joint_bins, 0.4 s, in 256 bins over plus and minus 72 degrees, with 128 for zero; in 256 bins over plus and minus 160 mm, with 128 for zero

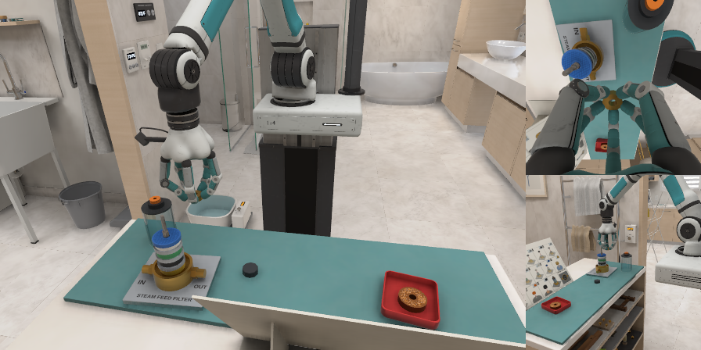R joints 15 24 104 0 51 -142, 563 -136 200, 0 0 -100, -59 81 0, 25, tips 0 -22 145, 20 -6 145, 11 15 144, -11 16 144, -21 -7 144. Torso joints 753. Base. Camera 1131 152 553, -86 -21 -46, -22 98 -4

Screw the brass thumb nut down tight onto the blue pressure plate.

131 143 101 128 141 106 17 128 128 128 128 128 128 128 128 128 128 128 128 128 128 128 128 128 128 128
